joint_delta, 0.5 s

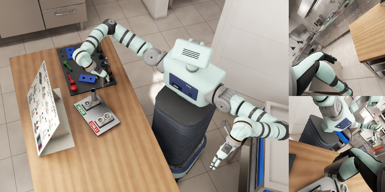R joints 57 107 -40 103 -71 114 52, 368 -371 174, -3 3 -100, -34 94 4, 24, tips 13 20 104, 19 56 105, 4 57 105. L joints 11 100 37 118 128 -105 69, 417 374 266, 0 0 -100, -100 0 0, 81, tips 13 10 103, 18 -89 104, 3 -90 105. Torso joints 187. Base. Camera 1137 425 1544, -49 -33 -81, -62 78 6

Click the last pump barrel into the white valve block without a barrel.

R542286492516430243909485t502524492i499485495m500490497 L500499502501501498501500
